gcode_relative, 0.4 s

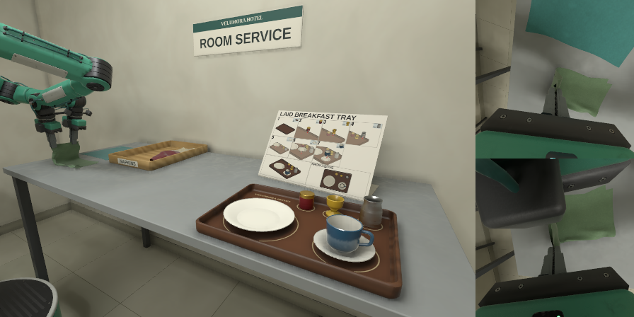R 423 43 101, 13 20 -97, 14 -97 -18, 2. L 518 54 99, -11 17 -98, 15 -97 -19, 3. Base. Camera -118 -1288 335, 83 49 -25, 51 -86 0

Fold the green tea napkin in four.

T1 G91 G1 X4.7 Y-32.3 Z-6.6 A5.3 B0.6 C0.0 S0.0
T2 G91 G1 X4.9 Y-32.3 Z-7.2 A5.2 B0.7 C-0.1 S4.7
